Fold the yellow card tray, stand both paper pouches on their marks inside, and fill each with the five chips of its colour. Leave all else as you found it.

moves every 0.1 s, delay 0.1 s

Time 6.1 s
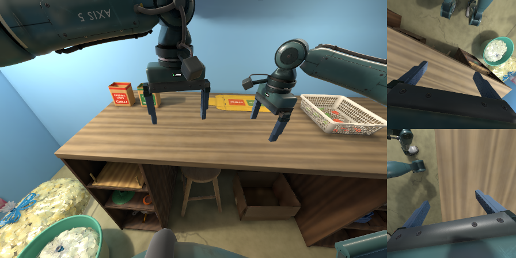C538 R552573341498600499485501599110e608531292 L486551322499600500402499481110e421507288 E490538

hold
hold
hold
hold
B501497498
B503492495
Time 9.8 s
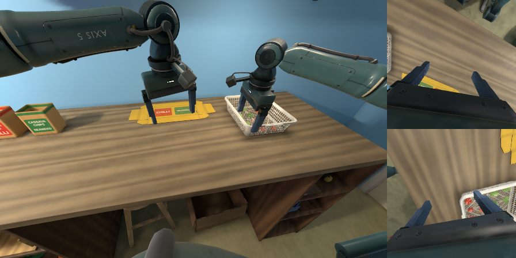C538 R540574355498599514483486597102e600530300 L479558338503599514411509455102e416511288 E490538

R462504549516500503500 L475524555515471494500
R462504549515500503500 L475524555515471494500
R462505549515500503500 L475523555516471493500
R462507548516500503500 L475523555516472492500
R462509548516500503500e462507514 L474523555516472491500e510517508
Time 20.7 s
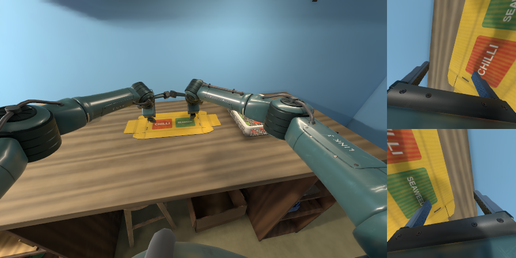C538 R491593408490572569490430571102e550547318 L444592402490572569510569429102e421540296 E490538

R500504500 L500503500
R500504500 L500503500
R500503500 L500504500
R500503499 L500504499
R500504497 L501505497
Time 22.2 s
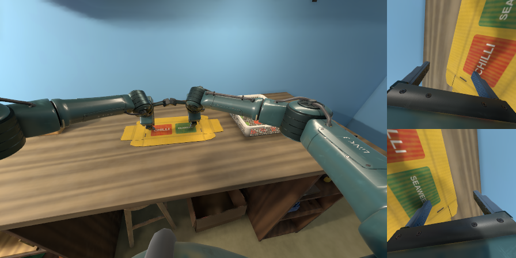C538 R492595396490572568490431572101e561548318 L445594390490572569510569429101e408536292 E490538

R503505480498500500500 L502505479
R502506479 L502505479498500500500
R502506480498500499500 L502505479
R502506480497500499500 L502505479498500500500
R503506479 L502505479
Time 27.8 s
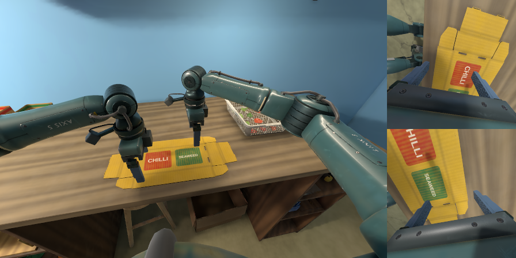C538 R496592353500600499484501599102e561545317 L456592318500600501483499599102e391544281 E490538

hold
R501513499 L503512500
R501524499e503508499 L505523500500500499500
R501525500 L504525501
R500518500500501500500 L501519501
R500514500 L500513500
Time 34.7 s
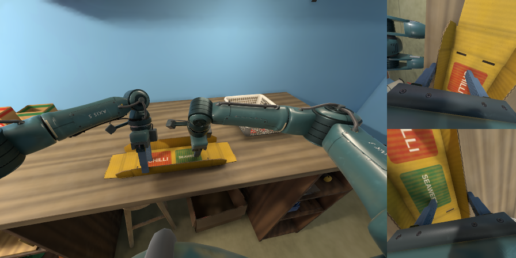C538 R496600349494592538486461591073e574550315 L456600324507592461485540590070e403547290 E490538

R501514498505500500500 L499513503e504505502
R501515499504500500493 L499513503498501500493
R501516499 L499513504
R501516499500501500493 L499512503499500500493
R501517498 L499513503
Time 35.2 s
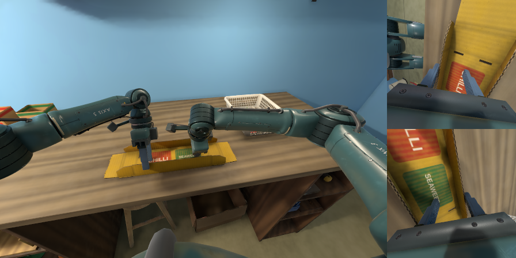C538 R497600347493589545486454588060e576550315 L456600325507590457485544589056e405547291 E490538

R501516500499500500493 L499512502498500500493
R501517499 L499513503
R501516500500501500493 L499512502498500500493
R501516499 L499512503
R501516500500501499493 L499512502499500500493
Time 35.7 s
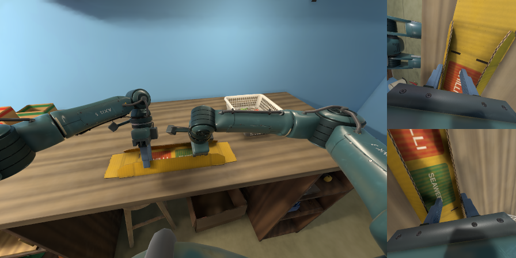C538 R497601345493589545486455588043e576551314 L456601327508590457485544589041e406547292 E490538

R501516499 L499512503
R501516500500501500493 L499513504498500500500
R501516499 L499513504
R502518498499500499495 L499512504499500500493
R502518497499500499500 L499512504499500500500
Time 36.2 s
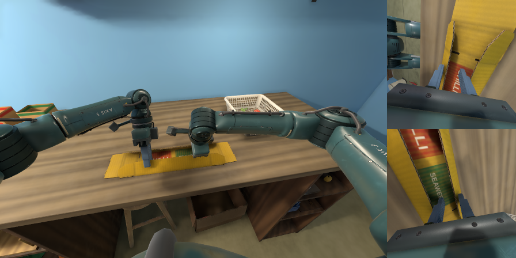C538 R497601345492589546487454588033e576551314 L456601328508590457485544589036e407547292 E490538

hold
hold
R502517497495500499500 L499512504500500500493
R502517494489500498500 L499513506506500501500
R503517491483500497500 L498514508513500502500
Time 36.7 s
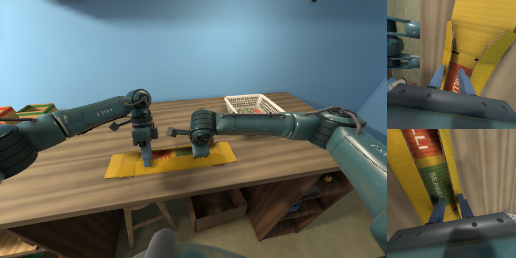C538 R497601345492588547487452587032e577551314 L456601328507590457485544589034e407547292 E490538

R502518490478500496500 L498515509519500503500
R502518491475500495500 L498516508522499504500
R501519492473500495500 L498517508523499504500
R501521492473499495500 L498518508523499503506
R501523493475499495500e482505504 L498519507522499503500
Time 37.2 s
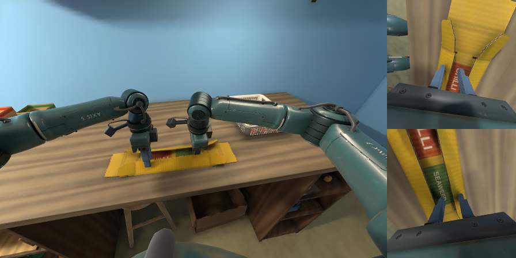C538 R497601344497598518486481597033e572550316 L455601329502599485484515598031e398544288 E490538

R501524493477499496507 L498520507519499503500
R501525493483500497500 L499522507512500502500
hold
hold
hold
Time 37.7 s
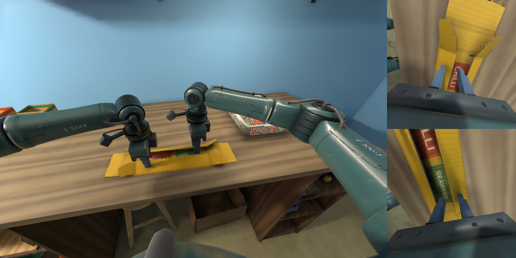C538 R497600344500600496485504599031e566549318 L455600329499600509484491598030e393542285 E490538

R499503504499500500500 L500503504499500500500
hold
R500505502 L500504504
hold
hold
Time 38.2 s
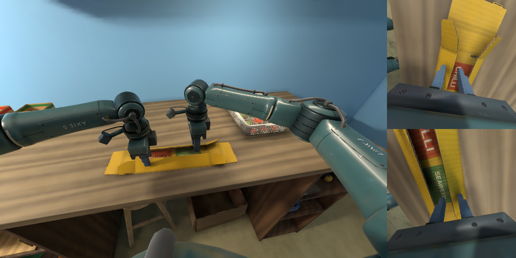C538 R497599344500600497486503599030e567548316 L455599329499600508484492598028e393541284 E490538

R501518491494499498500 L499517503502499500500
R502529486491498497500 L499527505503499500500
R502530486 L499528504
R502530487492498498500
hold
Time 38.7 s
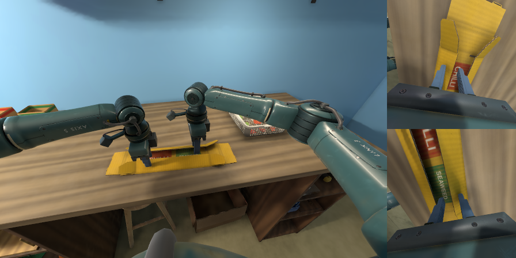C538 R497601345500600496485504599033e566550318 L455600331499599511484489598029e393543285 E490538

hold
R502529488491498497506
L499526503
L499524503
hold
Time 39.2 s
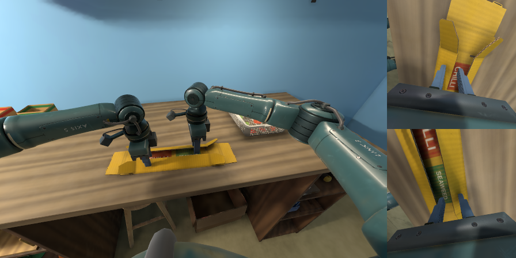C538 R497601345500600496485504599033e566550318 L455600331499599510484490598028e393542285 E490538

hold
hold
hold
hold
L499524503
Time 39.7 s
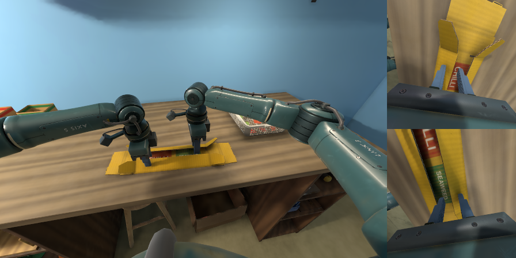C538 R497601345500600496485504599032e566550318 L455600330499599510484490598028e393542285 E490538

hold
R502528489
hold
hold
hold
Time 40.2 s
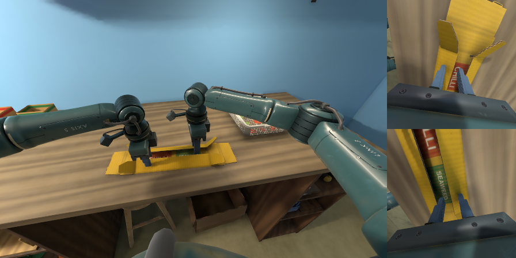C538 R497601344500600496485504599032e566550318 L455600331499599511484489598028e393542285 E490538

hold
L499524502
R502528489
L499525502
hold
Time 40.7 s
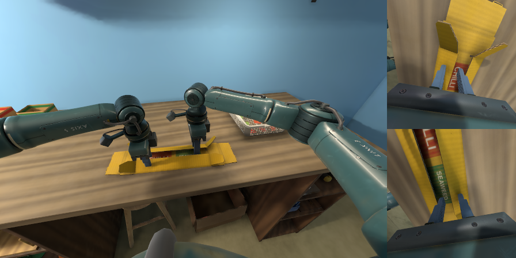C538 R497601344500600495485505599032e566550318 L455600331499599511484489598028e393543285 E490538

hold
L499524502
hold
hold
R501528490 L499524502
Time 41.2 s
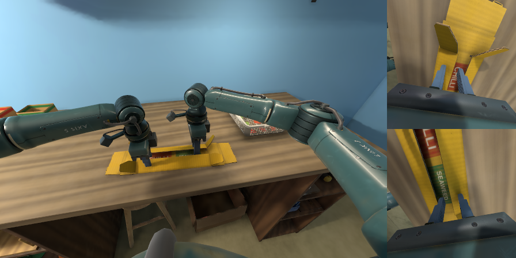C538 R498601344500600495485505599032e566550318 L455600331499599511484489598028e393543285 E490538

L499525502
hold
hold
R501527490
hold
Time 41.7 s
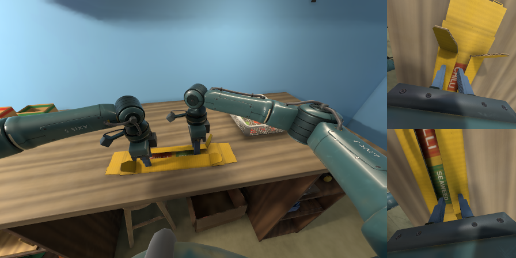C538 R497602344501600495485505599031e566550318 L455601331499599511484489598028e393543285 E490538

hold
hold
R501527491 L499524501
L499525501
R501528491
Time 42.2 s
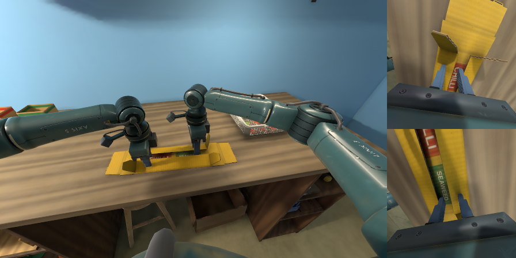C538 R497602344501600495485505599031e566550318 L455601331499599511484489598027e393543285 E490538

L499524501
hold
hold
hold
hold
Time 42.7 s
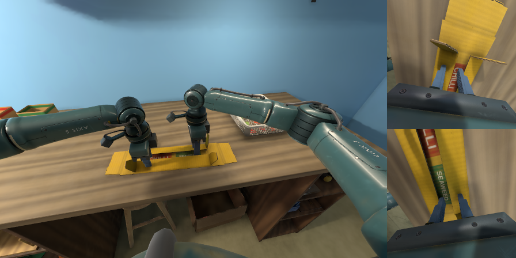C538 R497602344501600495485505599031e566551318 L455601331499599511484489598027e393543285 E490538

R501526491 L499522501
R501522491 L499519501
R501518491 L499515501
R501517491 L499514500
hold
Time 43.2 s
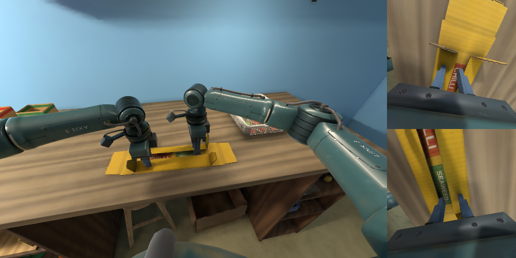C538 R498602343501600494485506599032e566550317 L455601330499599511484489598028e393543284 E490538

hold
R500517498504499500540 L500516494490500499540
R499517504513499501540 L501517488481500498540
R499515509516499502540 L502516486479500497540
R499511510513500502534 L501509489483500497538
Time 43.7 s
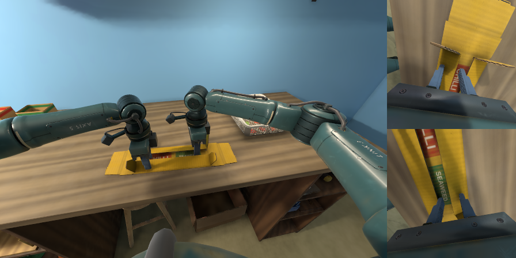C538 R497603344499600505484495599043e568550316 L455602328501600498484502599040e395544285 E490538

R500506509 L501505490
R500504508498500499500 L501502491499500500500
R500494504493500498500e491493503 L500492495505500501500
R500481501491500498500e492486503 L499481499509500502500
R499472500491499499500 L500473499510500502500
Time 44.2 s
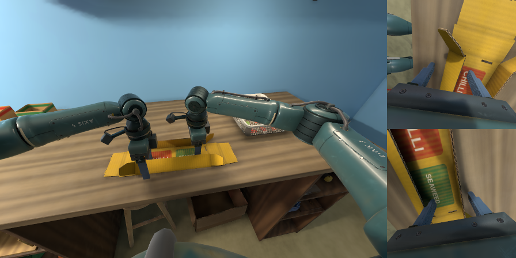C538 R497602347498599512485488598077e569549316 L456602323503599487484514598078e395544285 E490538

R502474500490499498500 L500475500509500501500
R516482503488500498500 L500485509
R530489505485500498500 L499494518501500500500
R537493507484500498500e508494499 L500499521
R533493506485500498500e506489500 L500499520
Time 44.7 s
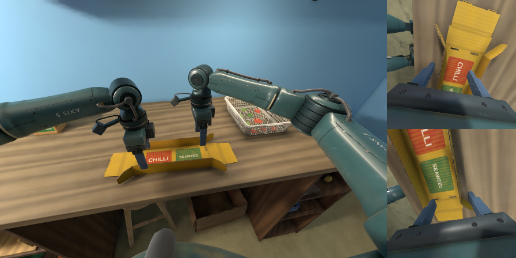C538 R502590348502600492484509598077e567544317 L456590326500600500484500599078e394538284 E490538

R521495503490500498500e502491500 L499500512
R509498501e500497500 L500501505
R502500500e500499500
hold
hold
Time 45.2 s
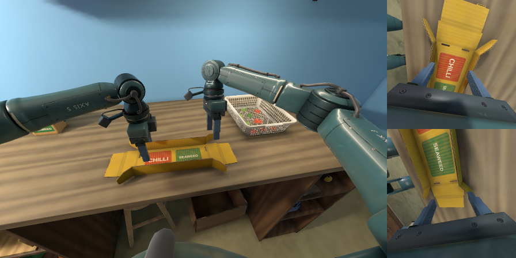C538 R513587350505596473484527595077e568540316 L456590333500600500484500599078e397538286 E490538

hold
hold
R500502500
hold
hold
L500501500
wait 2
R500499507500501500534 L499511501500501500500
R501498512500502500500 L499522502500502500500
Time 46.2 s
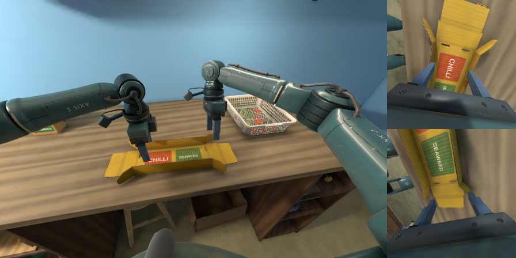C538 R513588350505596474484527595077e568541316 L456590333500600500484500599078e397538286 E490538

R501501509500502500500 L499526501
R500506503498501500500 L500523501
R500518501494500499500 L500518500
R500527500491500499500 L500513500
R501523492489500499500e488508503 L500514499
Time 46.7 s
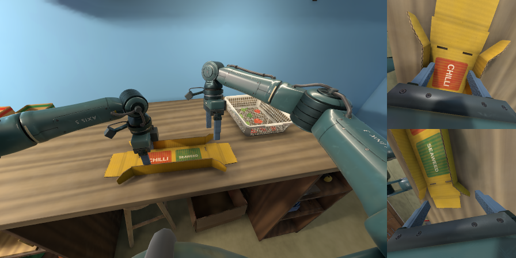C538 R514589354504596471487529595109e564542317 L455600333500600501485499599078e397543286 E490538

R502512481489500498500e500500500 L500516498
R503505466493500499500e520500497 L500516498
R504502453 L500510500
R503501457501500500500 L500512500
R501503468503500500500 L500515500
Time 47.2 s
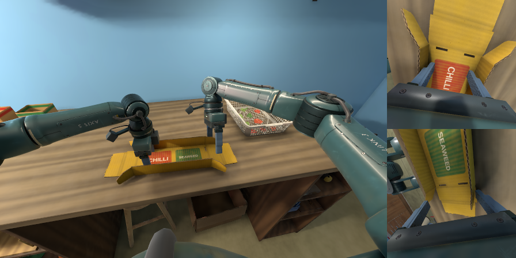C538 R515597340506590457487544589110e570545316 L455604333500600500486500599078e397545286 E490538

R500507482511500501500
R501512492521500503500
R501514498526500504500 L500515500
R500513499526500504500
R499509500517500503500
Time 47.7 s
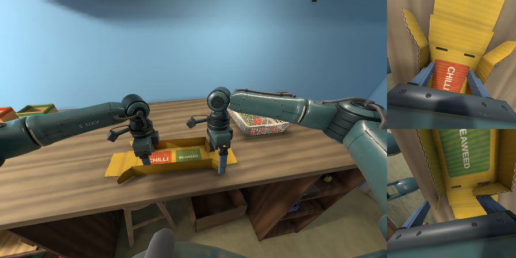C538 R515601330503598479487521597110e584545311 L455604334500600500486500599078e397545287 E490538

hold
hold
hold
hold
hold
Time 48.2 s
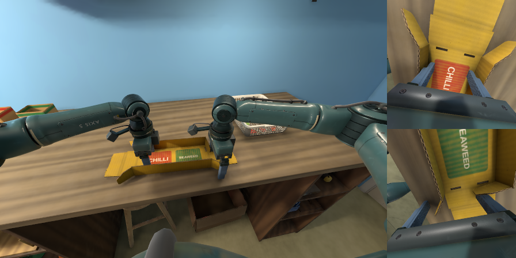C538 R515603330500600500486500599110e588546309 L455604334500600500486500599078e397545287 E490538

hold
R499500503
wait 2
R500501501
hold
R500501502500500500460
R500501505500500502460
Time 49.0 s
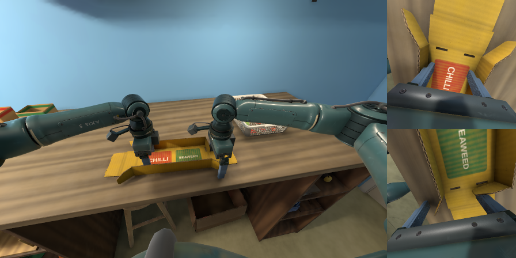C538 R515603330500600500486500599110e588546309 L455604334500600500486500599078e397545287 E490538

R500501509499500505460
R500501512498499507463
R499501515499499509500
R498501519499500511500
R496500519498500512500
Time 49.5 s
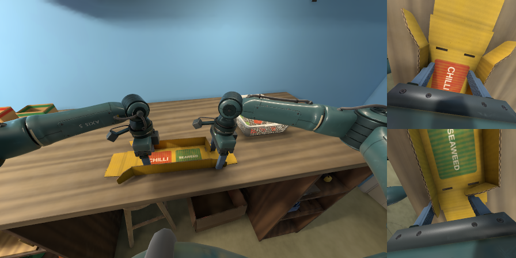C538 R515603336488599498486500599070e591547308 L455604334500600500486500599078e397545287 E490538

R493500517498500513500
R489500512499500513500
R484500505499500512500
R480501500498500510500
R478501497498500507500
